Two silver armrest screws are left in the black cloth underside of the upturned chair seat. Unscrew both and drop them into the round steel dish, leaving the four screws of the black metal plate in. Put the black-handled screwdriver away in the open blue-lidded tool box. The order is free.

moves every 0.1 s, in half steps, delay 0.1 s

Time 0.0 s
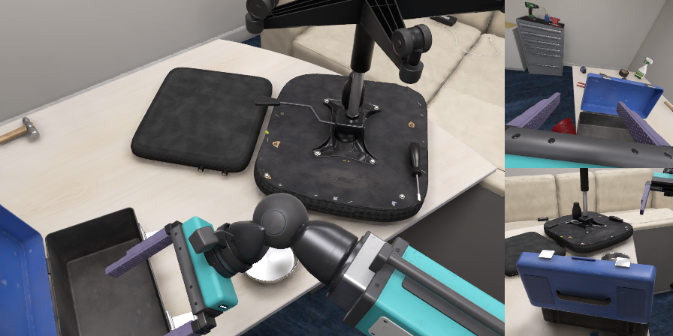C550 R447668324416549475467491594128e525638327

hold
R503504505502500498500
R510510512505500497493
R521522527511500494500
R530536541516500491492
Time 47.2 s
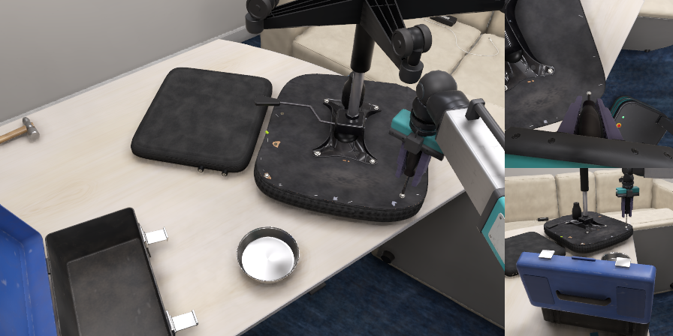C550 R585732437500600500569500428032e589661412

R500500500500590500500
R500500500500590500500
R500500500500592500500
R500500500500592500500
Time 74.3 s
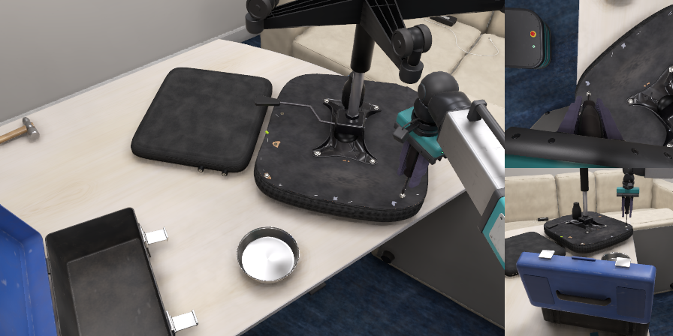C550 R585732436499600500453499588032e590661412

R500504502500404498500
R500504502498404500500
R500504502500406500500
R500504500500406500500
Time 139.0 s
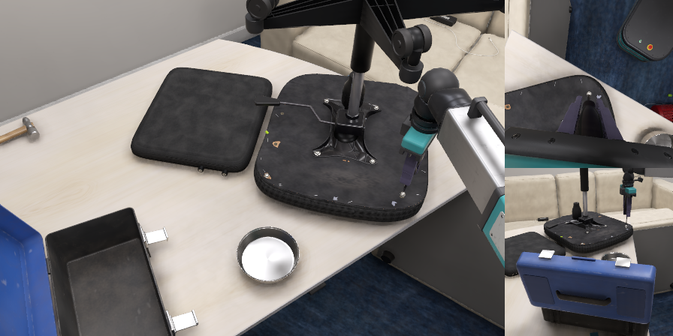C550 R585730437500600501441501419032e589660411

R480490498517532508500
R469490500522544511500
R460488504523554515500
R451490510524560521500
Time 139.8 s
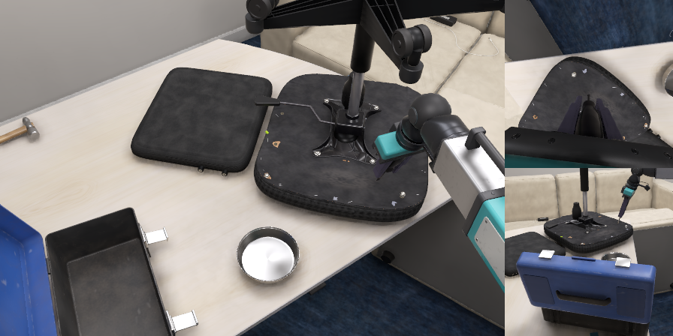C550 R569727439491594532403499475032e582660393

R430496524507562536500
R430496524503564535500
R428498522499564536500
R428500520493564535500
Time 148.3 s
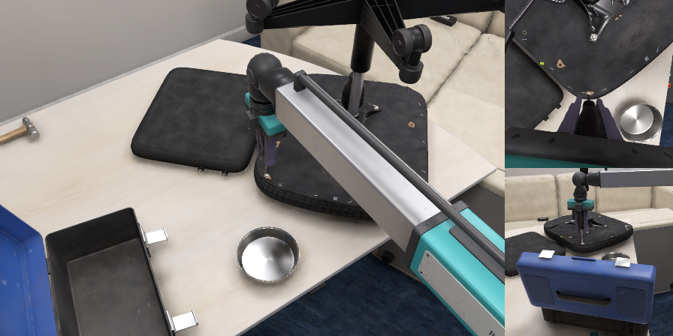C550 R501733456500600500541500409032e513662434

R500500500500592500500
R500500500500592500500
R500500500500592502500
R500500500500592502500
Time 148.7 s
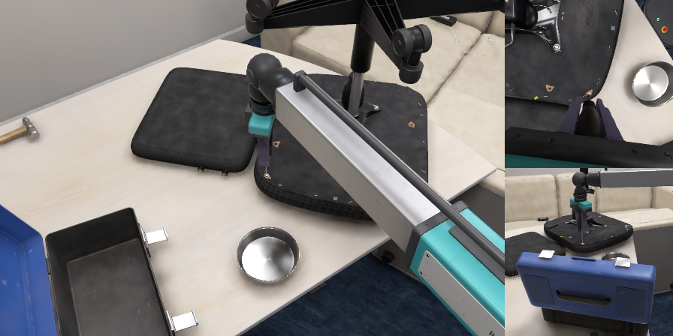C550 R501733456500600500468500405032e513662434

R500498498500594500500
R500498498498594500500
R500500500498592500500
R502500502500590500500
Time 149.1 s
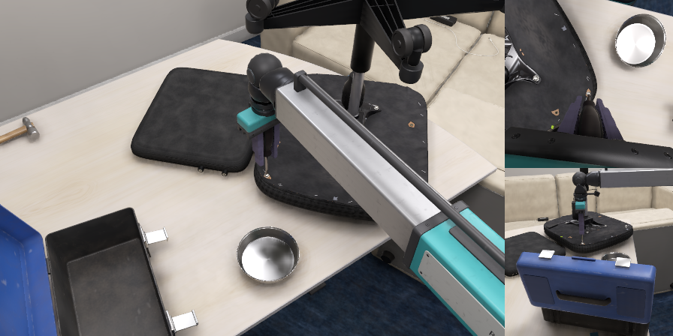C550 R501733455500600500415500447032e514662434

R500502500500562500500
R500504500500526500500
R500506500
hold
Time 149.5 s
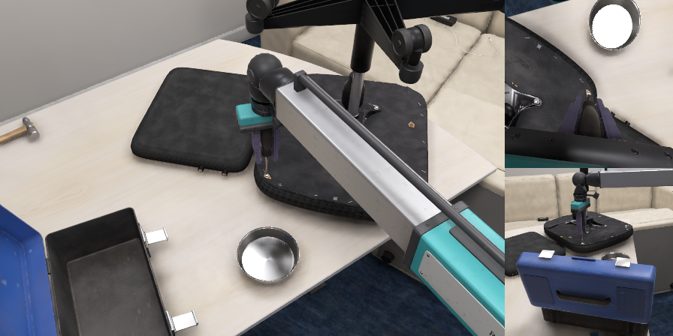C550 R501733455500600500402500480032e514662434

hold
R500506500500462500500
R500506500500424500500
R500506500500408500500
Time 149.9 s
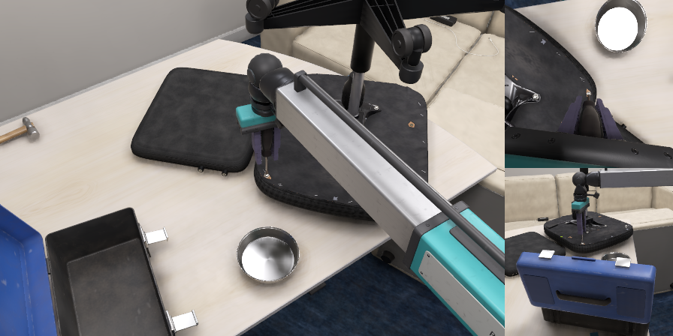C550 R501733455500600500407500464032e514662434

R500506500500406500500
R500506500500406500500
R500506500500406500500
R500506500500404500500
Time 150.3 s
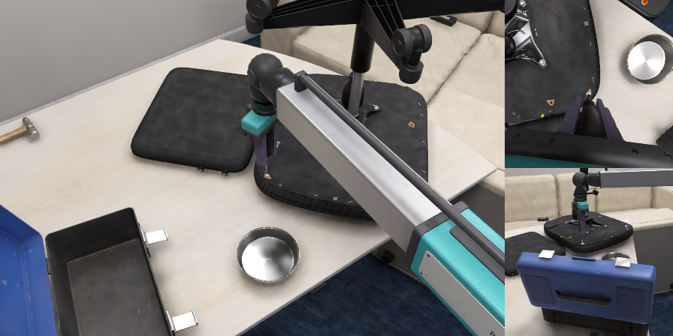C550 R501733455500600500449500414032e514662434

R500506500500404500500
R500506500500406500500
R500506500500406500500
R500506500500404500500
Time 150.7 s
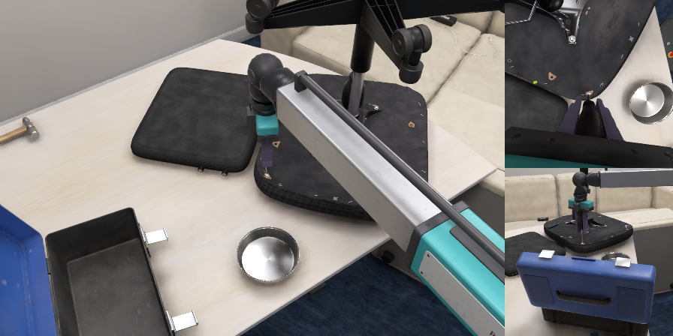C550 R501733455500600500514500401032e514662434

R500506500500404500500
R500506500500406500500
R500506500500406500500
R500506500500406500500
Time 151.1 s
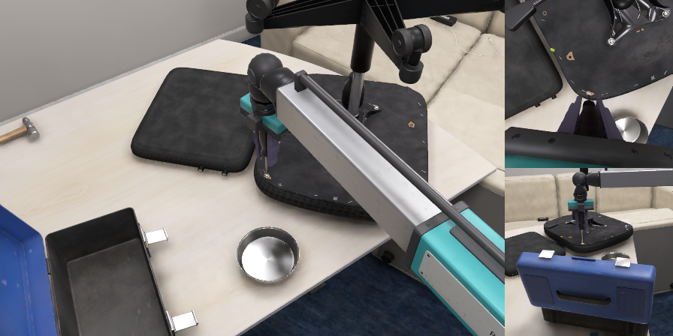C550 R501733455500600500573500431032e514662434

R500506500500404500500
R500506500500404500500
R500506500500406500500
R500506500500408500500
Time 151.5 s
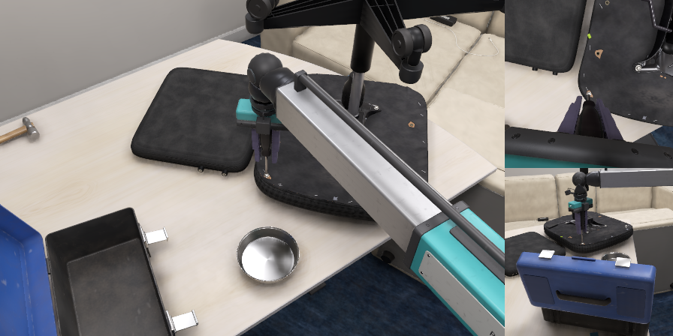C550 R501733455500600500600500492032e514662434

R500502500500436500500
R500498500
R500496500500522500500
R500496500500562500500
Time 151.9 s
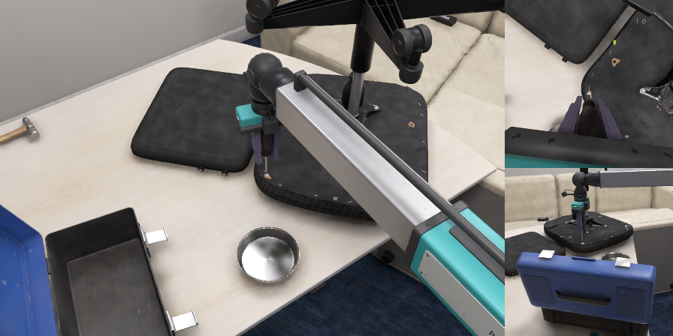C550 R501733455500600500597500526032e514662434

R500498500500586500500
R500500500500590500500
R500500500500590500500
R500500500500590500500
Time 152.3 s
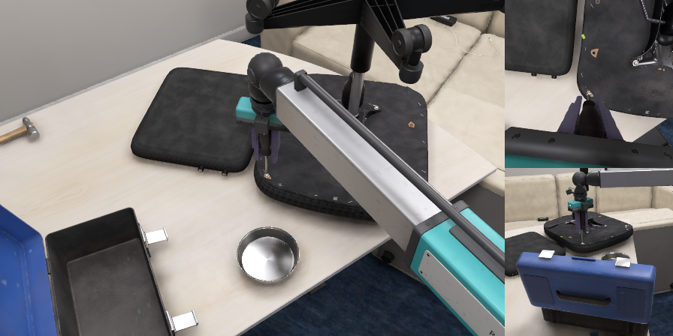C550 R501733455500600500594500466032e514662434

R500500500500592500500
R500500500500592500500
R500498500500592500500
R500498500500590500500
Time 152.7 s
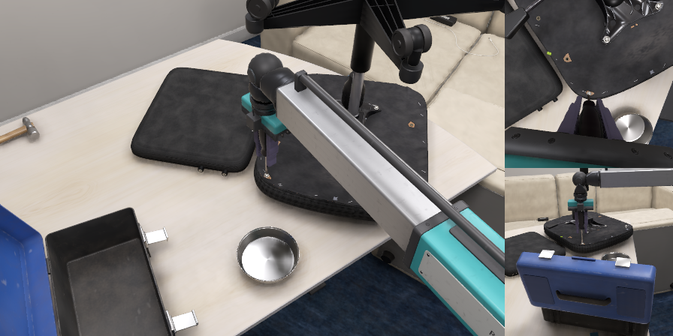C550 R501733455500600500553500415032e514662434

R500500500498590500500
R500500500498592500500
R502500500500592500500
R502498500500590500500
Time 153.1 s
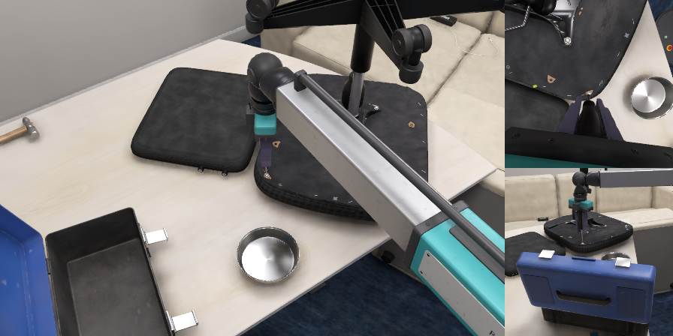C550 R501733456500600500489500401032e514662434

R500500500500590500500
R500500500500592500500
R500500500500592500500
R500498500498590500500
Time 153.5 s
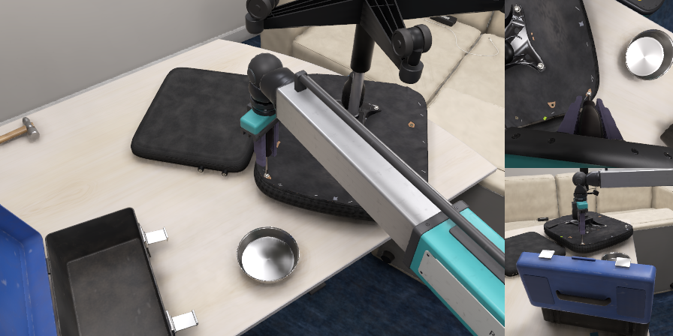C550 R501733456500600500430500428032e514662434

R500498500498590500500
R500502500500568500500
R500506500500532500500
R500506500500508500500
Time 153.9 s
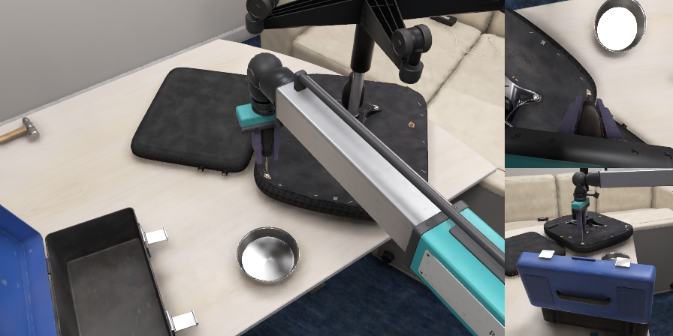C550 R501733456500600500403500475032e514662434

hold
hold
R498506500500462500500
R498506500500426500500
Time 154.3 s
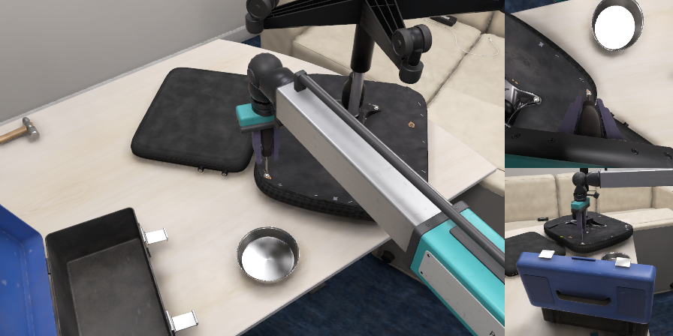C550 R501733456500600500403500476032e514662434

R498506500500408500500
R498506500500406500500
R498506500500406500500
R500506500500406500500
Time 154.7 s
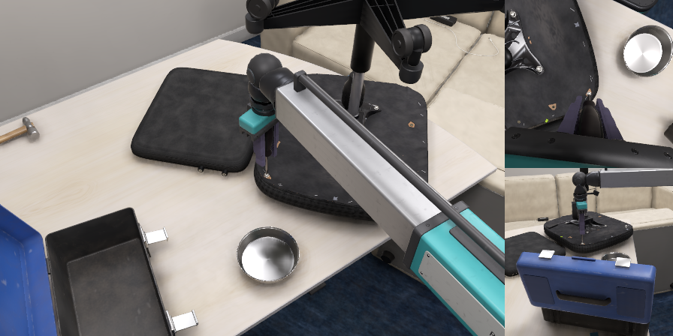C550 R501733456500600500438500421032e513662434

R500506500500406500500
R500506500500406500500
R500506500500406500500
R500506500500408500500
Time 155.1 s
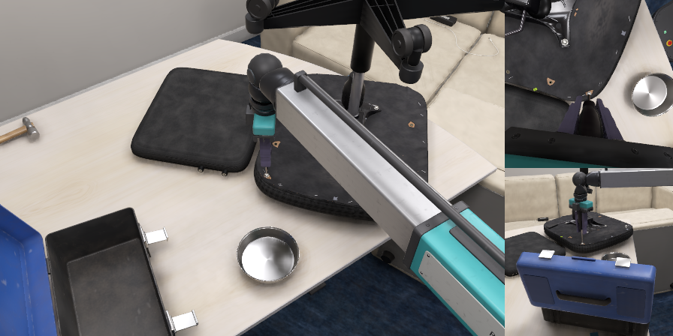C550 R501733456500600500500500400032e514662434

R500506500500408500500
R500506500500406500500
R500506500500406500500
R500506500500406500500
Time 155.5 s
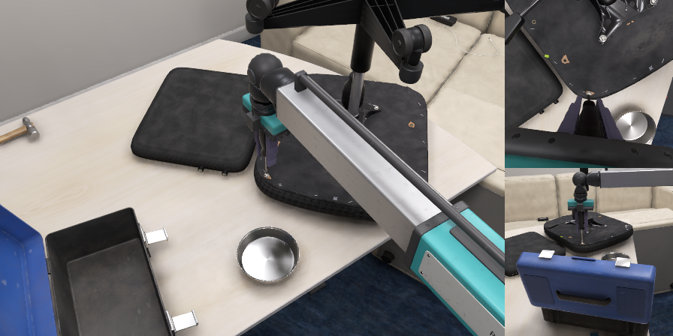C550 R501733455500600500562500421032e514662434

R500506500500406500500
R500506500500406500500
R500506500500406500500
R500506500500406500500
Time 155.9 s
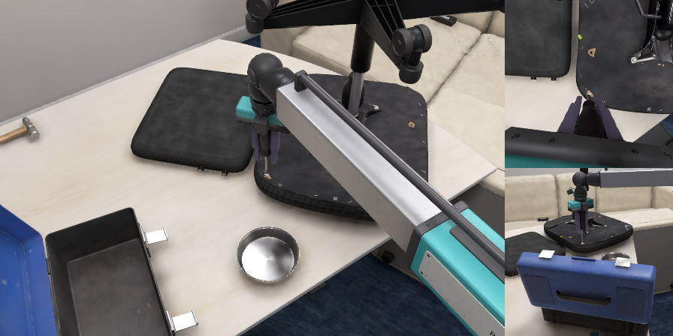C550 R501733455500600500597500476032e514662434

R500506500500408500500
R500502500500436500500
R500498500500474500500
R500496500500522500500
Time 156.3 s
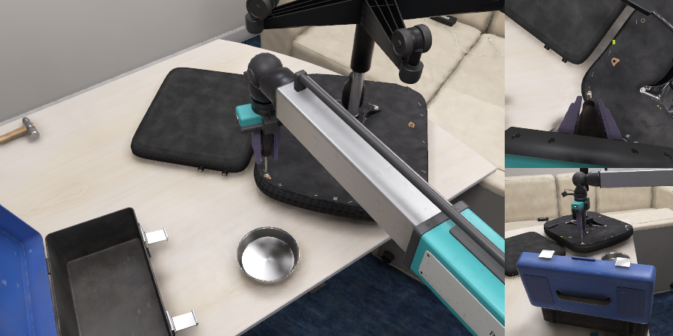C550 R501733455500600500596500528032e514662434

R500496500500564500500
R500498500500586500500
R500500500500592500500
R500500500500592500500
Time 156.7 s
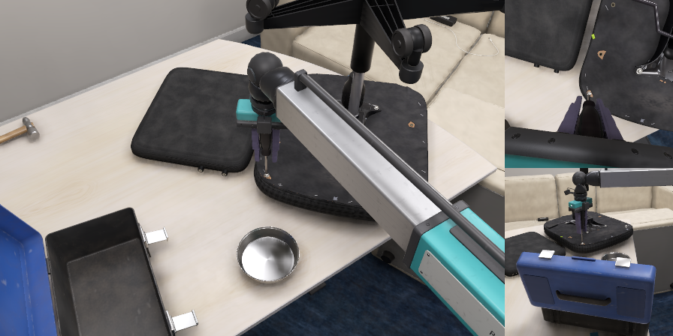C550 R501733455500600500598500482032e514662434

R500500500500592500500
R500500500500592498500
R500500500500592498500
R500498500500590500500
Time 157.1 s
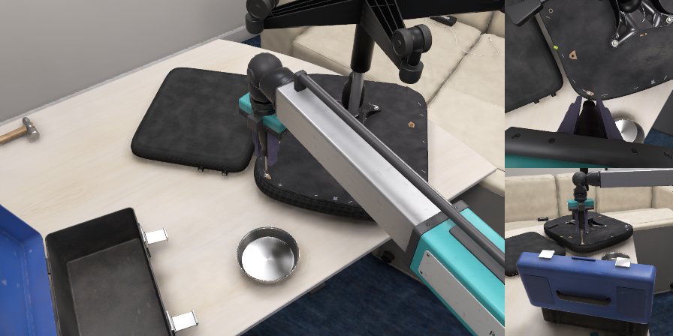C550 R501733455500600500566500425032e514662434

R500498500500590500500
R502498500500592500500
R500500500500592500500
R500500500500592502500
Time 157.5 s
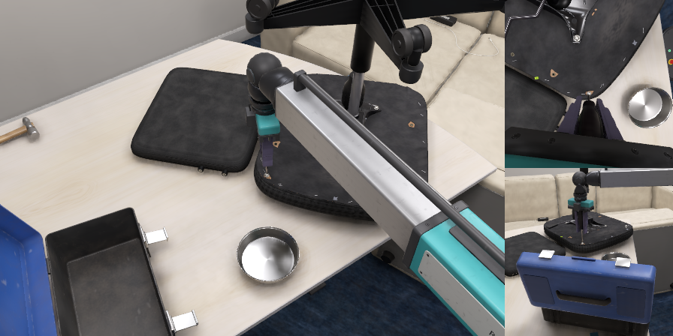C550 R501733455500600500505500400032e513662434

R500500500500592502500
R500500500498592500500
R500500500498592500500
R500500500500592500500
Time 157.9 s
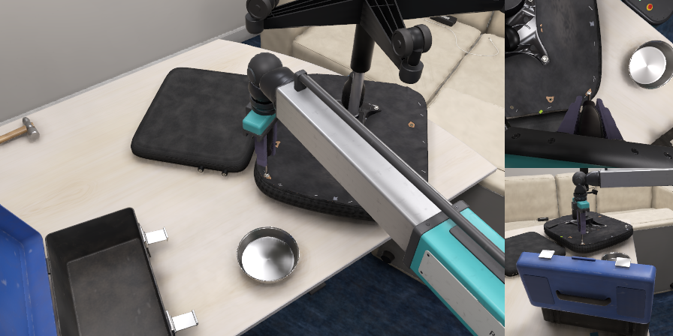C550 R501733455500600500442500419032e514662434

R500500500500592500500
R500498500500590500500
R500502500500568500500
R500504500500532500500
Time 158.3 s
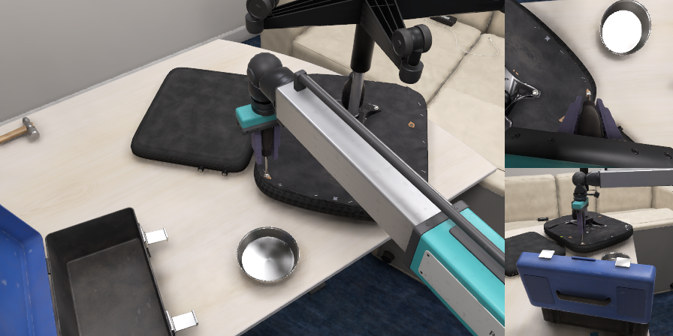C550 R501733456500600500404500470032e514662434

R500506500500508500500
hold
hold
R500506500500462500500
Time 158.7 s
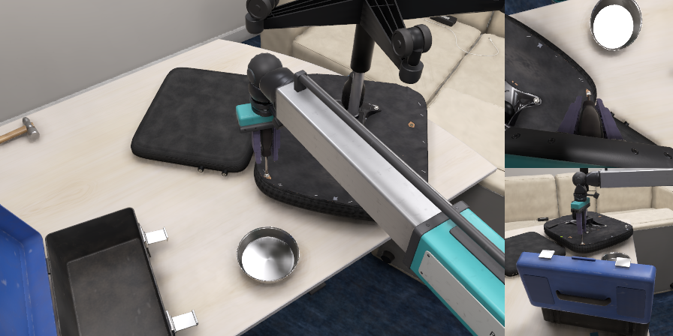C550 R501733455500600500402500478032e514662434

R500506500500424500500
R500506500500408500500
R500506500500408500500
R500506500500406500500
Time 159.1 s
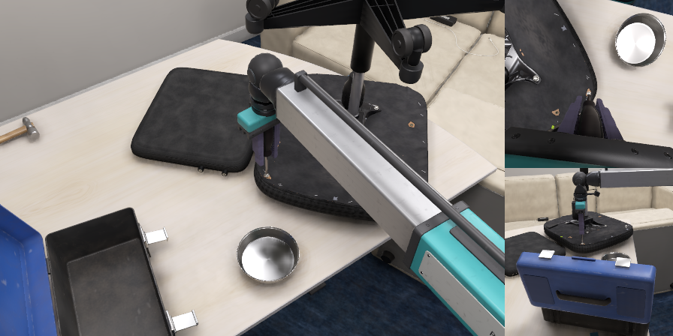C550 R501733455500600500425500434032e514662434

R500506500500406500500
R500506500500406500500
R500506500500406500500
R500506500500406500500
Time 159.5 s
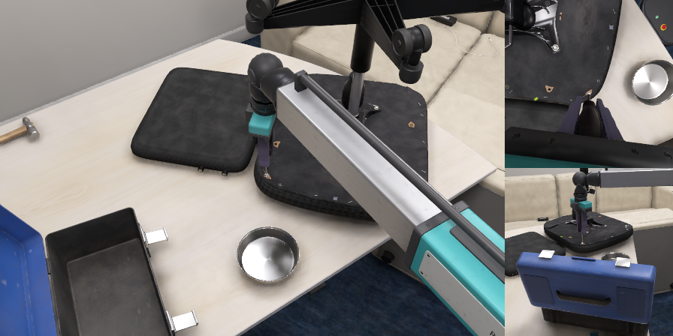C550 R501733455500600500482500402032e514662434

R500506500500406500500
R500506500500406500500
R500506500500404500500
R500506500500404500500
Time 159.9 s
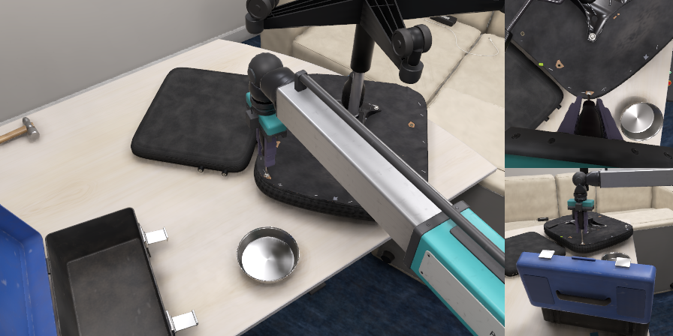C550 R501733455500600500547500412032e514662434

R500506500500406500500
R500506500500406500500
R500506500500406500500
R500506500500406500500
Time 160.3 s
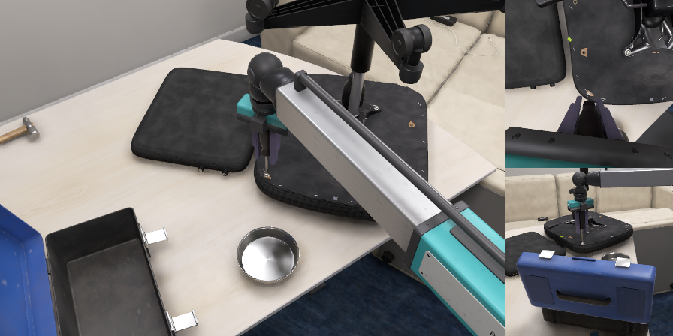C550 R501733455500600500588500453032e514662434

R500506500500406500500
R500506500500408500500
R500502500500436500500
R500498500
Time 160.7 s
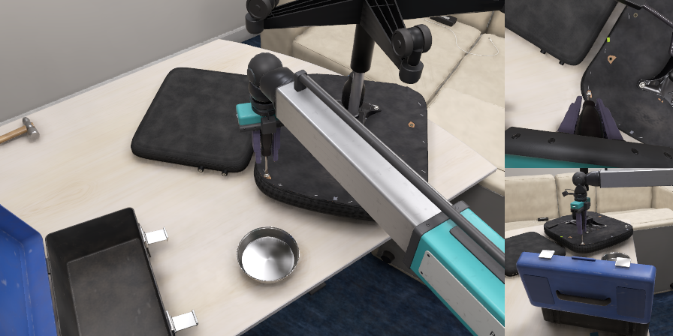C550 R501733455500600500597500523032e514662434

R500496500500522500500
R500496500500562500500
R500498500500584500500
R500500500500590500500
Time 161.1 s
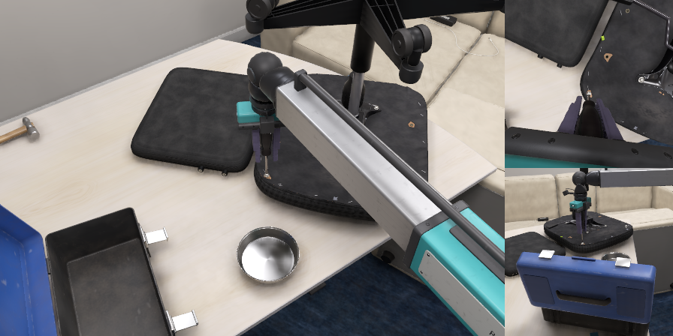C550 R501732455500600500600500507032e514662434

R500500500500590500500
R500498500500590500500
R500498500500590500500
R500500500500590500500
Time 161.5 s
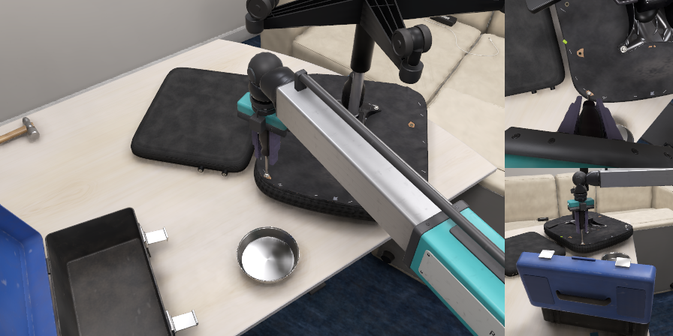C550 R501732455500600500579500438032e514662434

R500500500500592500500
R500500500500592500500
R500500500500590500500
R500500500498590500500
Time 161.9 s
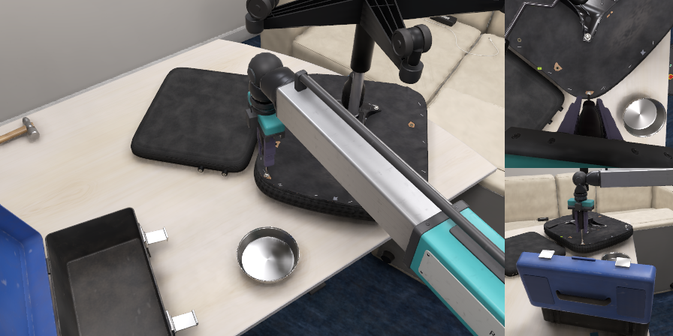C550 R501733455500600500524500403032e514662434

R500500500498590500500
R500500500500590500500
R500500500500590500500
R500498500500590500500
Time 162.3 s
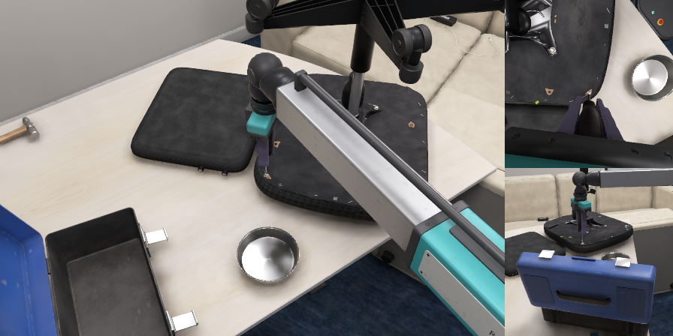C550 R501733455500600500459500409032e514662434

R500498500500590500500
R500500500500590500500
R500500500500590500500
R500502500500568500500
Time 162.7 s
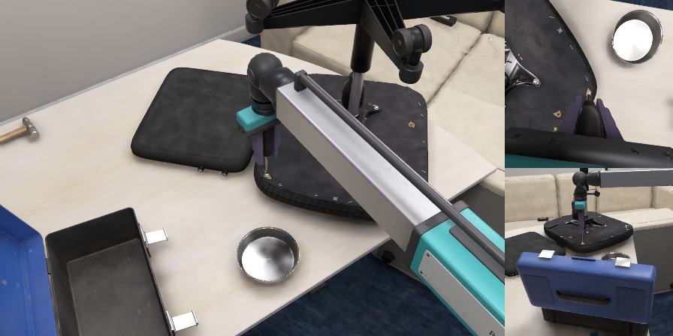C550 R501733455500600500412500453032e514662434

R500504500500532500500
R500506500
hold
hold
R500506500498464500500
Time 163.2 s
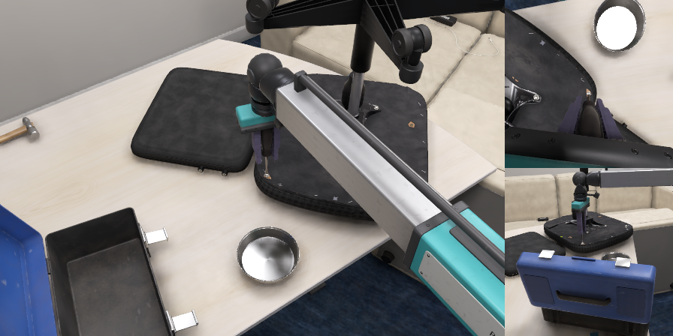C550 R501733455500600501404500473032e514662434

R500506500498428500500
R500506500500410500500
R500506500500408500500
R500506500500406500500
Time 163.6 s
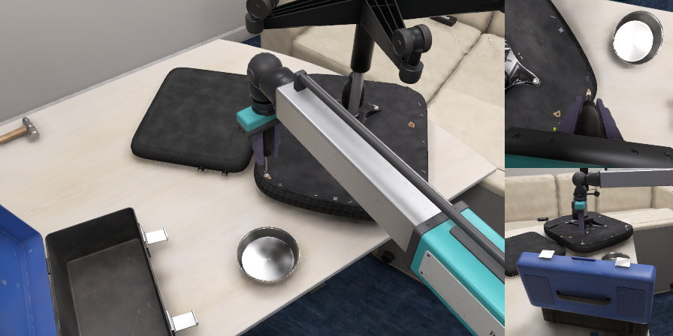C550 R501733456500600500422500438032e514662434

R500506500500406500500
R500506500500408500500
R500506500500408500500
R500506500500406500500
